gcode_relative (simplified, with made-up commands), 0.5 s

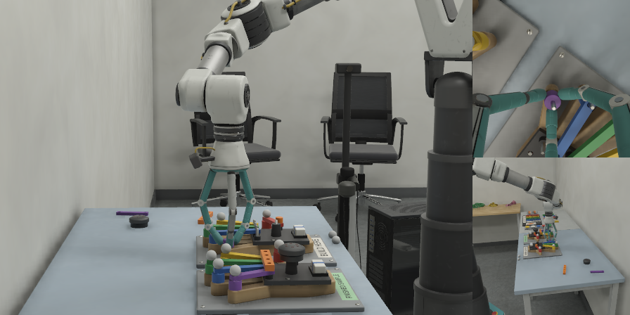R 598 -192 50, 0 0 -100, -64 -77 0, 18, tips 0 -14 200, 14 9 199, -14 9 199. Base. Camera 1692 800 458, -74 -66 -16, -66 75 0

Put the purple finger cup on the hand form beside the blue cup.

G91 G1 X0.2 Y0.0 Z-1.3 A0.0 B0.0 C0.0 S23.8
M100 (thumb) 0.0 -5.0 0.7
M100 (index) 6.9 3.3 1.3
M100 (middle) -7.1 2.4 1.3
